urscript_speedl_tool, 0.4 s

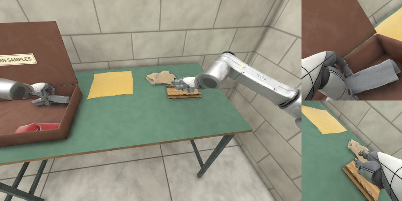R 169 458 504, 0 100 5, -37 -5 93, 40, tips 30 104 101, 29 155 105, 5 166 110, -20 156 105. L -554 510 547, -3 99 17, 14 17 -98, 4, tips 17 -34 121, 22 -61 123, 7 -48 68, -12 -46 60. Base. Camera 1372, 0 69 73, 100 0 0

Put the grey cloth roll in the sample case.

speedl(in_tool([0.000, 0.000, 0.000, 0.00, 0.00, 0.00]), a=5) # right
rq_move(156) # right
set_thumb([0.000, 0.000, 0.000]) # right
set_index([0.000, 0.000, 0.000]) # right
set_middle([0.000, 0.000, 0.000]) # right
set_ring([0.000, 0.000, 0.000]) # right
speedl(in_tool([0.000, 0.006, 0.031, 0.00, 0.00, 0.00]), a=5) # left
rq_move(255) # left
set_thumb([0.000, 0.000, 0.000]) # left
set_index([0.000, 0.000, 0.000]) # left
set_middle([0.000, 0.000, 0.000]) # left
set_ring([0.000, 0.000, 0.000]) # left
set_base([0.000, 0.000, 0.000])
